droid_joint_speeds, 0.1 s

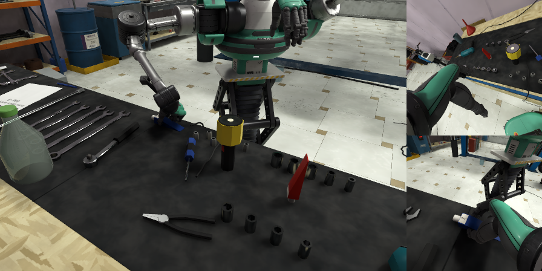R joints 93 80 -118 101 -71 104 74, 224 -425 18, -36 -35 -87, -71 70 1, 28, tips 15 27 124, 23 70 126, 7 70 124, -10 40 63, -21 39 57. L joints 123 16 -83 108 -93 96 -88, 358 -69 332, 0 0 -100, -100 0 0, 96, tips 15 12 123, 21 -106 124, 4 -106 125, -13 -107 122, -28 -104 102. Torso joints 380. Camera 1126 -479 508, -83 19 -53, 22 98 1

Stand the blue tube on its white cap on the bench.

[0.16, 0.23, 0.16, 0.19, 0.06, 0.15, -0.03, 0.87, 0.001, -0.009, -0.001, 0.005, -0.012, -0.012, -0.003, -0.012, -0.005, 0.000, 0.000, 0.000, 0.001, 0.000, -0.016, 0.00, 0.02, 0.01, 0.03, 0.00, 0.00, 0.01, 0.00, 0.000, 0.000, 0.000, 0.000, 0.000, 0.000, 0.000, 0.000, 0.000, 0.000, 0.000, 0.000, 0.000, 0.000, 0.000, 0.000]
